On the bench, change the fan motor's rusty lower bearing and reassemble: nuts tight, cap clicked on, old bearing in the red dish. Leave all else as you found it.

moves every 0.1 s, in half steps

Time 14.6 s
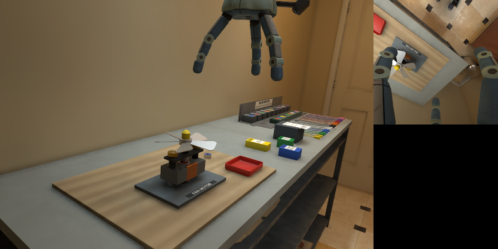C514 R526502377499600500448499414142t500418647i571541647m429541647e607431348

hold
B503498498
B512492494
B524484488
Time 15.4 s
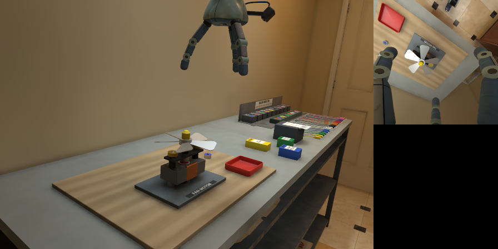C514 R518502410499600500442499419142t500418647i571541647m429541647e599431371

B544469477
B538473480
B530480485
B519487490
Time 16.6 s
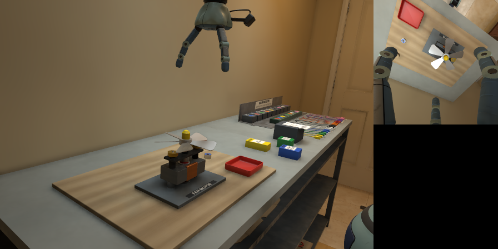C514 R515502434499600500437499422142t500418647i571541647m429541647e592431394

R492516494500508500500t500512500i490494500m510494500
R483534489500516500500
R479546485500520500500t500511499i491495499m509495499
R480552483500524500500t500507499i491495499m509495499
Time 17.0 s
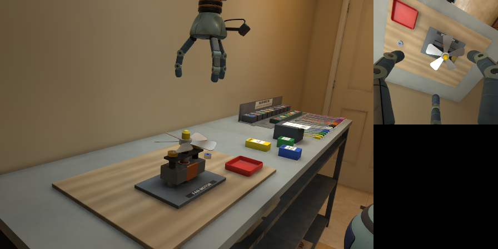C514 R512510431500600500428500431122t500431647i560535647m440534647e590432394

R478554482500524500500t500506500i490495500m510495500
R478554482500524500500t500505500i490494500m510494500
R479554485500524500500t500506500i489494500m511494500
R479556485500524500500t500507500i490494500m510494500
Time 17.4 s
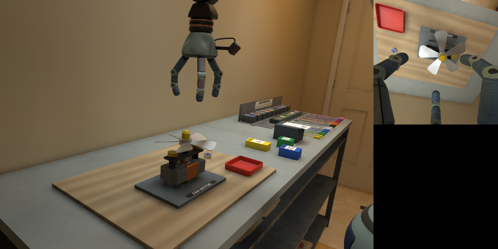C514 R508520428500600500418500443102t500437647i549529647m451529647e585434395

R479554485500524500500t500508500i490494500m510494500
R480556483500524500500t500508500i490494500m510494500
R481550484502522501500t500508500i490494500m510494500
R486542488502518501500t500509500i490494500m510494500
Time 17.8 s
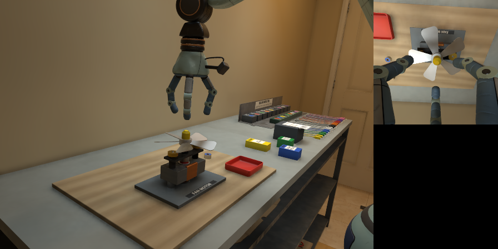C514 R503533424500600500408500460074t500448646i536521647m464521647e579437396

R492524494499512502500t500510500i490494500m510494500
Rt500512500i490494500m510494500
R500500500500500500500t500512500i490494500m510494500
Rt500512500i496497500m504497500
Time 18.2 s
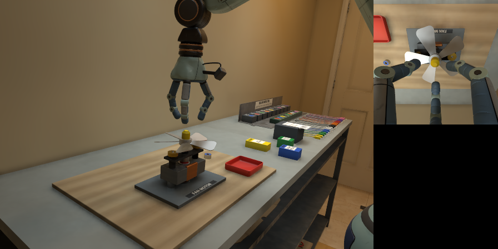C514 R502535424500600500407500463047t500462647i525514647m475514647e577438397

R500500500t500512500i496497500m504497500
Rt500506500i499499500m501499500
Rt500502499i493496498m507496498
Rt500503500i498500500m502500500
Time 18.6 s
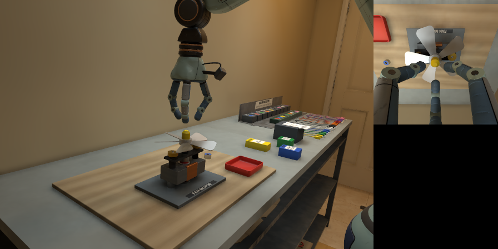C514 R502535424500600500407500463036t500470646i521512646m479512646e577438397

R500508500t500505499i494497498m506497498
R502526501t500514496i486492493m514492493
R501540503t500501500i499500500m501500500
R501544503t500499501i505503502m495503502
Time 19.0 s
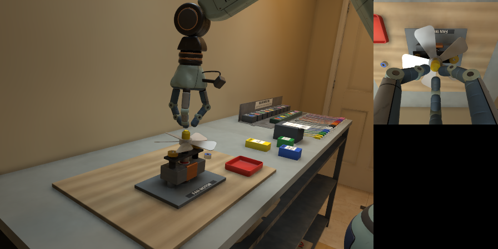C514 R502541424500600500407500463020t500478645i514508643m486508643e576439397

R500538500
R500528500i506503502m494503502
R500520500
hold
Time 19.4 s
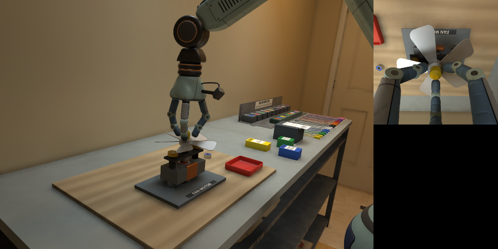C514 R502547424500600500407500463033t500475646i521512646m479512646e573441398

R500502500
Rt500503500i497498500m503498500
Rt500504500i496498500m504498500
Rt500504500i496498500m504498500
Rt500504500i496498500m504498500
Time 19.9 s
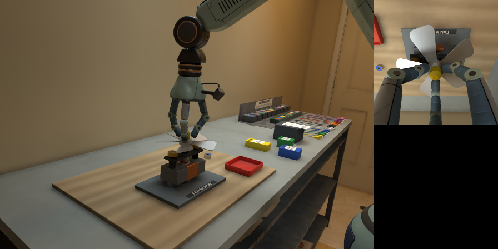C514 R502547424500600500407500463027t500479646i518511647m482511647e573441398

Rt500504500i496498500m504498500
Rt500504500i496497500m504497500
Rt500504500i496497500m504497500
Rt500499500i499500500m501499500
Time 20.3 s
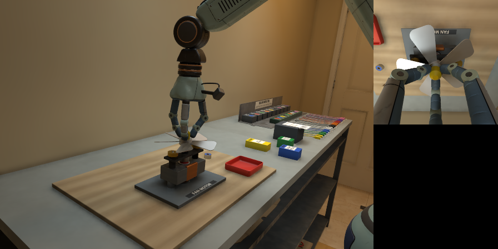C514 R502547424500600500407500463020t500482647i515509647m485509647e573441398

Rt500507496i490494494m510494494
Rt500516491i479488486m521488486
Rt500524486i471483478m529483478
R500496500i473484480m528484479
R500492500t500522488i476485482m526484481
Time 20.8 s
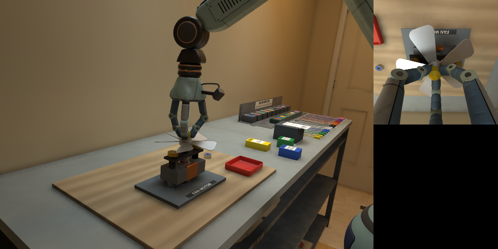C514 R502547424500600500407500463015t500483645i512507645m487508646e573441398

R500490500t500516492i483490489m519487488
R500488500t500517491i481489487m520486486
R500486500t500520490i478487485m522484484
R503488499
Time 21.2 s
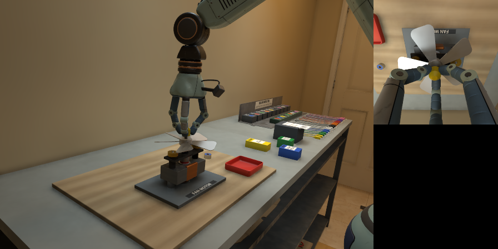C514 R502545424500600500407500463015t500483646i512507645m487509646e574440398

R500492500t500516492i483489489m518487488
R500492500
R500492500
R500492500
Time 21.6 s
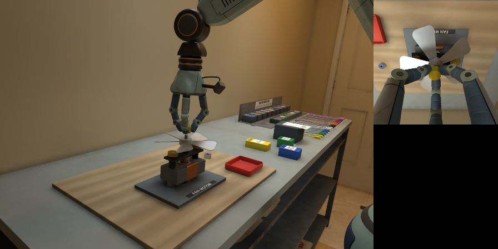C514 R503543424500600500407500463016t500483646i512507645m487508646e575440398

R500494500
Rm518486488
hold
hold
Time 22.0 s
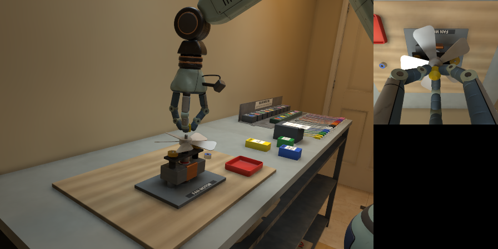C514 R503542424500600500407500463016t500483646i512507645m487508646e575440398

R495492479t500515493i485490491m516487489
R490486453t500512494i488492493m513488491
R486488426t500510495i491493494m510489493
R483498409t500509496i492494496m509491494
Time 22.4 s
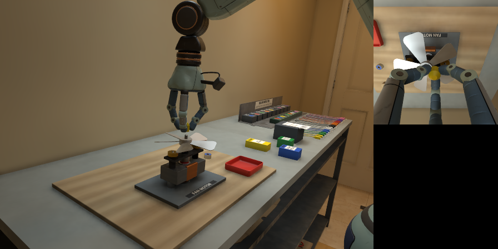C514 R501540415500600500407500463016t500482646i513507645m486507646e576438394

R483514402t500509496i494495496m508492495
R482530403t500508497i494496497m507493496
R482550417
R485568427497500501500
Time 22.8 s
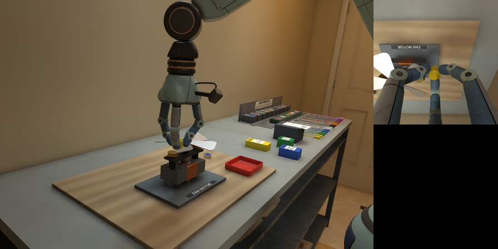C514 R497546394500600501407501463017t500481646i513507646m485507646e572440388

R489584443t500510495i493495496m509493495
R492592458t500511495i492495496
R495598470
R496590485t500510496
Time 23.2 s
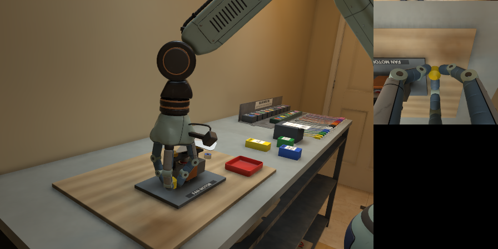C514 R496566384500600500407500463017t500482646i513507646m485507646e562447385

R499572493
R499550497
R500534500i493494496
R500524500t500507497i495496497m507495496
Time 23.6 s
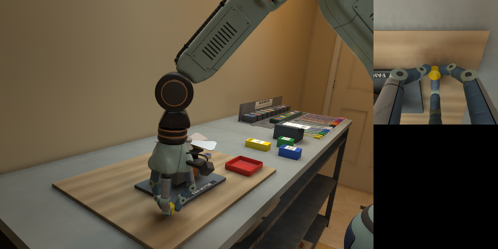C514 R495577383500600500407500463017t500482646i513507646m485507646e555452385

R500514500t500502499i498499499m502498499
Rt500499500i501501500m499500500
Rt500497500i503502500m497501500
Rt500495500i504502500m496502500
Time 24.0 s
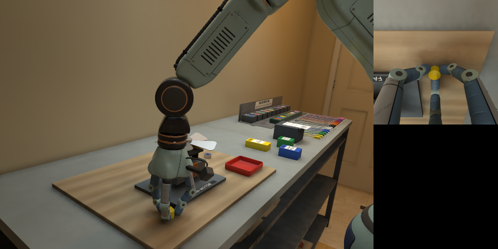C514 R495580383500600499407500463021t500480647i515508646m484508647e554453385

Rt500495500i506503500m495504500
Rt500497500
hold
Ri502501501m499501500
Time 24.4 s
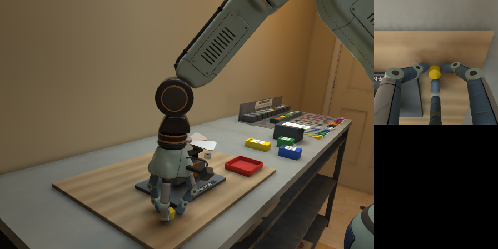C514 R495580383500600499407500463032t500476647i521511646m479512647e554453385

hold
hold
R500476500
R500456500
R502466501
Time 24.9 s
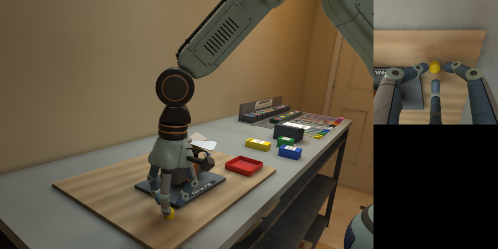C514 R495574383500600499407499463032t500476647i521512647m479512647e557451385

R500488500
hold
hold
hold
Rt500492503i507504503m493504503
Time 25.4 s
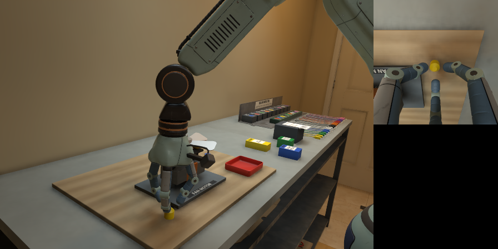C514 R495573383500600499407500463032t500476647i521512647m479512647e558450385

Rt500473506i523514505m477514505
Rt500457504i539523503m461523503
Rt500453497i542525497m458525497
Rt500467494i531518494m469518495
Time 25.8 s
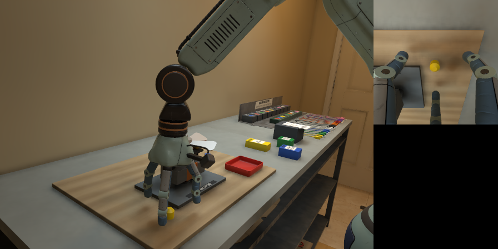C514 R495574383500600499407500463125t500429650i561535650m440535650e558450385

Rt500482495i516509495
hold
Ri502501499
hold
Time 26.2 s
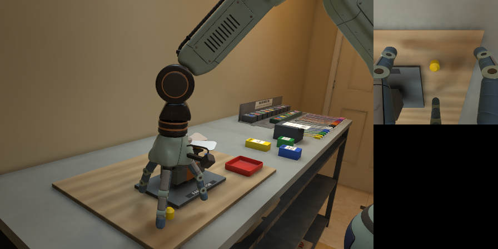C514 R495574383500600499407500463142t500417647i571541647m429541647e558450385

R500496500t500506500i495497500m505497500
R501472503500502500500t500513500i490494500m510494500
R500442504500506500500t500512500i490494500
R503412513500508500500t500510499i491495499m508495499
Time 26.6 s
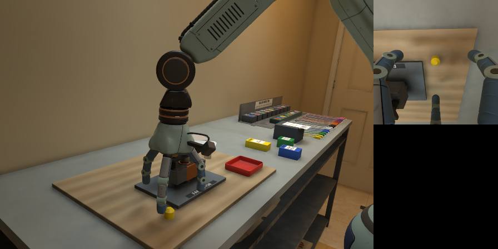C514 R495567384500600499406500465127t500428647i562535647m438536647e561447385

R505394525500508500500t500506499i491495499m508495499
R509392545501510498500t500505500i490495500m509495500
R512404564501510498500t500505500i489494500m510494500
R516424584501510498500t500507500i489494500m510494500
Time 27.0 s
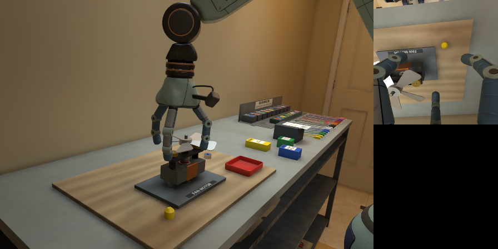C514 R497543395500600500404500472103t500437646i549529647m449529647e572439388

R519446599500510500500t500508500i490494500m510494500
R521474609500510500500t500508500i490494498m510494500
R519494608501510498500t500508500i490494495m510494497
R516510589503508499500t500508500i490494491m510494493
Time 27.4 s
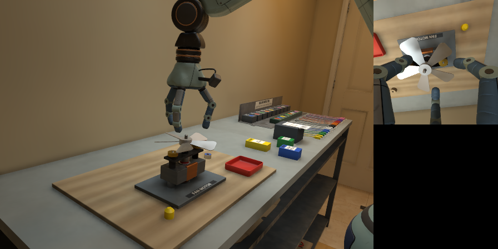C514 R501538418500600499402500480077t500447646i536521643m461522645e576438394

R510516559503506499500t500509500i488493488m510494489
R507512530t500511497i490494491m511494489
R502504510t500512493i496498495m509495492
Rt500512490i497498498m504498496
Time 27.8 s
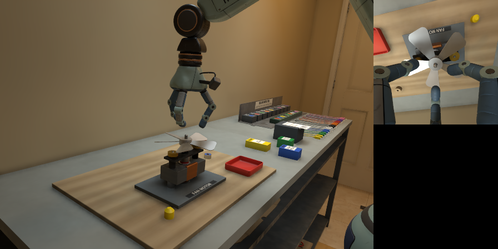C514 R502541424500600500402500481051t500460642i526515633m474515633e575439397

Rt500512489m502499498
Rt500509496i497498499m503499499
Rt500501503i495497498m506497498
Rt500497502i500500501m501500500
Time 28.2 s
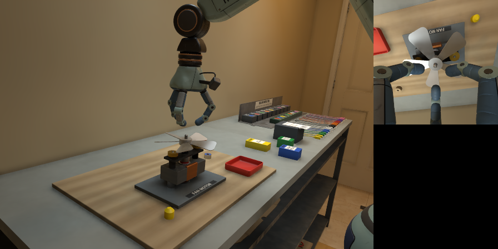C514 R502541424500600500402500481040t500469638i523513632m478513632e575439397

Rt500500496i501501500
R500510500t500503495m497501501
R500530500t500500498i501500500m499500500
R500542500499500502500t500501499i496498498m504498498
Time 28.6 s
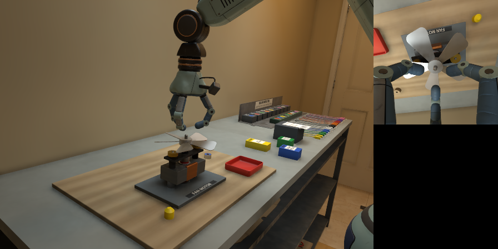C514 R502545424500600500402500481042t500469634i524514632m476514632e574440398

R500542500t500502499i501500500m499500500
R500534500i497498499m503498499
R500526500t500507497i494496497m506497497
R500516500t500501500i502501501m498501501
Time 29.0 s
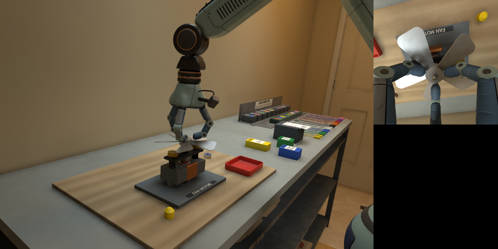C514 R502551424500600500402500481032t500474631i520511630m480511630e572442399

R502508501
hold
R500500500
Rt500505500i496498500m504498500
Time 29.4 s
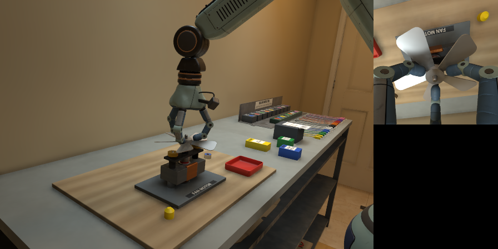C514 R502552424500600500402500482040t500472632i525514632m476514632e572442399

hold
Rm504498500
Rt500503500i496498500m504498500
Rt500497500i496498500m504498500
Ri496498500m499500500
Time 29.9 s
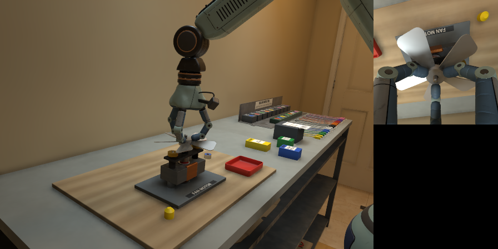C514 R502552424500600500402500482029t500477633i519511633m481511633e572442399

Rt500500499i498499499m502499499
Rt500504498i496498497m504498497
R500498500t500504499
R500494500t500504499m505498498
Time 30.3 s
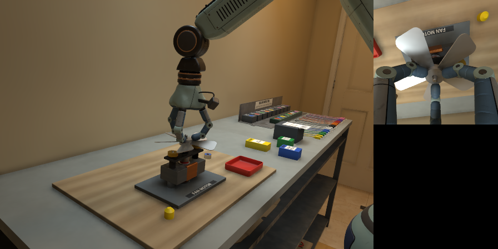C514 R502552424500600500402500482028t500477632i518510632m481511632e572442399

R500486500
R500474500i496498498m505497498
R500468500t500504498i495497497m505496497
R500464500t500505498i494497497m506496497
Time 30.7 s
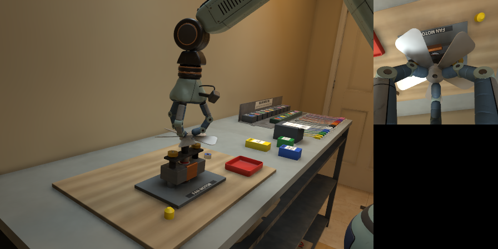C514 R502547424499600500402499481027t500477632i518510632m482511632e573441398

R500472500t500505497m506495496
R500486500t500506497i493496496m507495496
Ri492496496m508494495
R500500500t500507496i491495495m509494494
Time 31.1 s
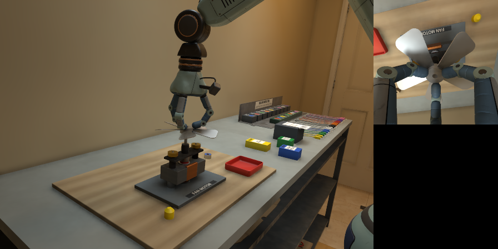C514 R502543424499600500402499481027t500477632i518510632m482511632e575440398

hold
R497492505t500508495i490495494m510493493
R495478515
R487474534
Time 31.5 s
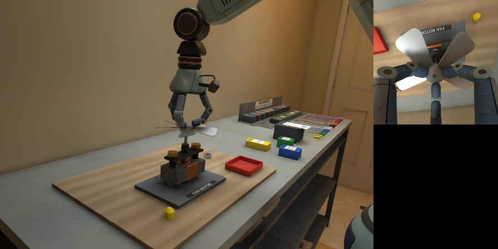C514 R502542425500600500402500481027t500477632i518510632m482511632e575440398

R478484556
R470500572
R467512578
R470522577
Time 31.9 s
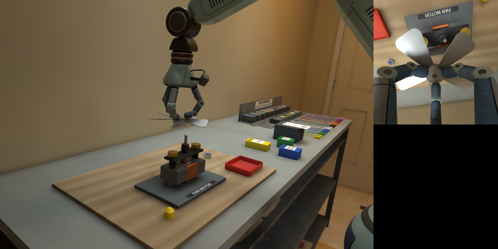C514 R496540440500600500402500481027t500477632i518510632m482511632e569446405

R472528573500502500500
R473536571
R473542567
R474548561
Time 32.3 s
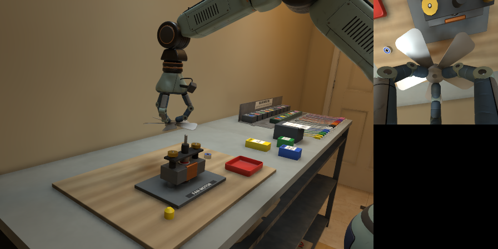C514 R489548455500600499402500482027t500477632i518510632m482511632e561458414

R477554558
R480562553
R484568546
R486574536
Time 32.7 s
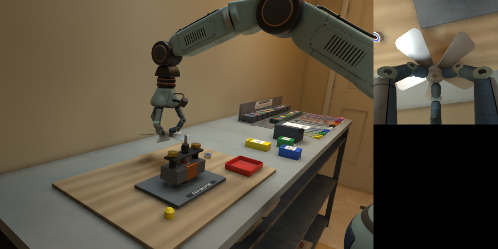C514 R485559465500600499402500482027t500477632i518510632m482511632e554471422

R489578526
R493570514
R496558507
R499542502
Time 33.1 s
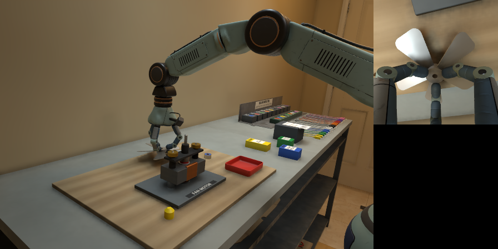C514 R483575470500600499402500482027t500477632i518510632m482511632e550482426

R502532501501500498500
R500520500t500504497i495498497m505496497
Rt500501500i499500500m501500500
Rt500498500i502501500m498501500
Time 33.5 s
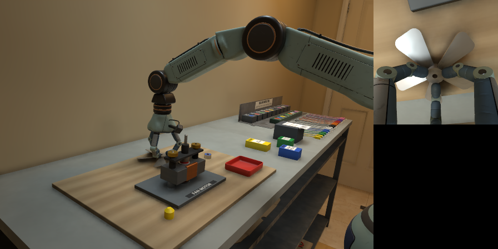C514 R483581470501600500402501482027t500477632i518510632m482511632e549484426

Rt500495500i504502500m496502500
R500502500t500494500i505503500m495503500
Rt500497500
Ri503502500
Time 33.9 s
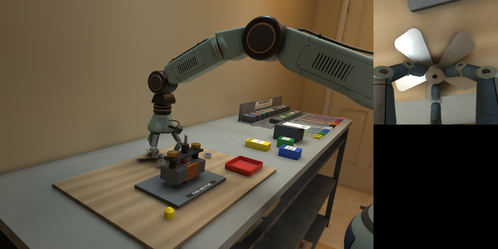C514 R483581470501600500402501482037t500472632i522512632m478513632e549485426

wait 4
Rm499500500
hold
hold
hold
R500480500
R500462500
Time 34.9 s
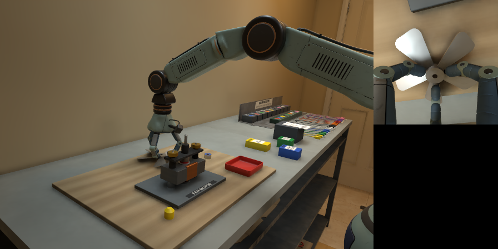C514 R483580470501600500402501482039t500472632i524513632m476514632e549484426

R500454500
R503462499
R500476500
hold
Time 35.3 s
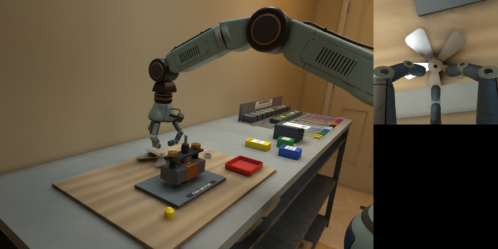C514 R483572470501600500402501482039t500472632i524513632m476514632e551480425

hold
hold
Rt500500501i501500501m500500501
Rt500494506i506504506m495503506
Rt500477514i520512514m480511514
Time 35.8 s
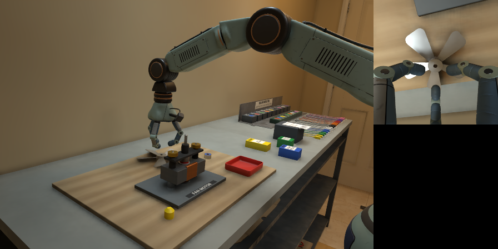C514 R483572470501600500402501482046t500469636i527515636m473515636e551480425

Rt500461515i532519515m468518515
Rt500458509i537521509m463521509
Rt500468501i530517501m470518501
Rt500482498
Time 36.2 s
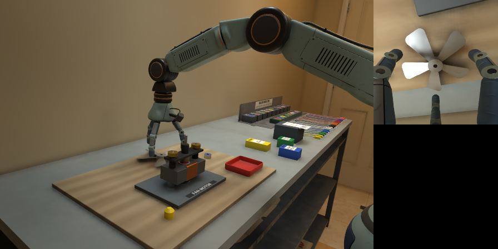C514 R483572470501600500402501482137t500423648i566538648m433538648e551480425

hold
Rt500497499
R501498498500506500500t500505500i495497500m504497500
R508486488500538500500t500514500i489494500m510494500
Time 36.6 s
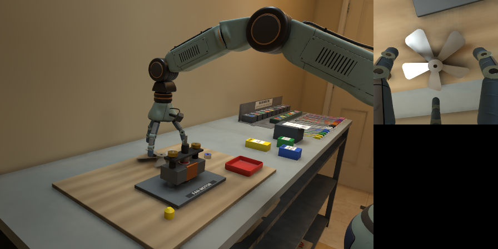C514 R483571470501600500401501487141t500422647i567539647m432539647e551480425

R516472477502576501500
R523464469502598501500t500509499i491495499m509495499
R527466464499604502500t500505499i491494499m509495499
R528470463499604502500t500504500i490494500m509494500
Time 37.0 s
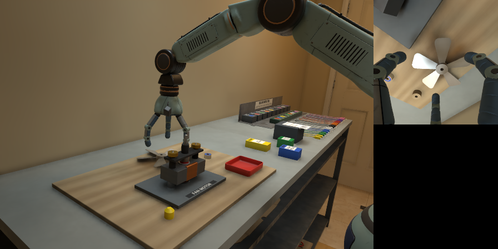C514 R488565464500600500412500548116t500434647i556532646m443533647e555469421

R526472462500606500500t500505500i489494500m510494500
R526474462500608500500t500507500i489494500m511494500
R529474461500608500500t500508500i489494500m510494500
R529474461500606500500t500508500i489494500m510494500
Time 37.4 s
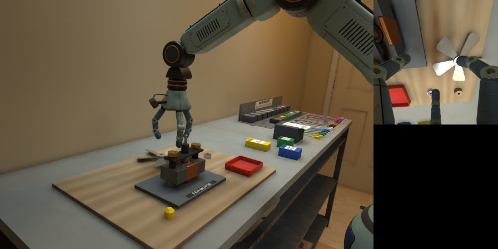C514 R495559455499600500483499598089t500442647i542524646m456525647e561458415

R530472459498608499500t500508500i489494500m511494500
R530474459500608500500t500508500i490494500m511494500
R529476461500606500500t500509500i490494500m511494500
R530474459500608500500t500511500i490494500m510494500
